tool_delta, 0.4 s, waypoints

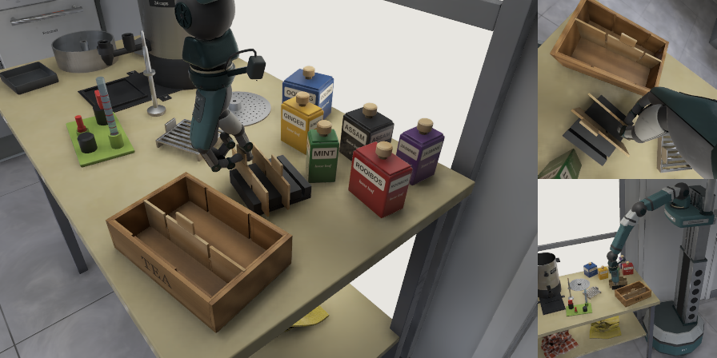R -43 407 576, 55 79 25, -71 61 -36, 0, tips 16 44 123, 19 54 107, 7 44 68. Camera 473, 0 62 79, 100 1 0

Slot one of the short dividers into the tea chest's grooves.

R501498497500500500500t503516493i500498501m500500501
